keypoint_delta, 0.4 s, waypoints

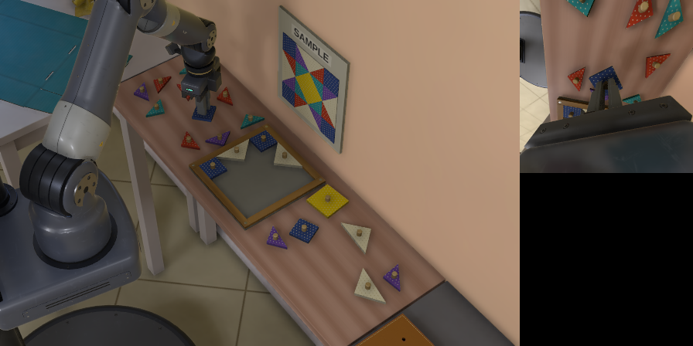R -147 1433 1447, 1 100 1, 39 -1 92, 9. Base. Camera 1496, -1 76 65, 100 1 0

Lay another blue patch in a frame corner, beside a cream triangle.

R540499467515500507490500493
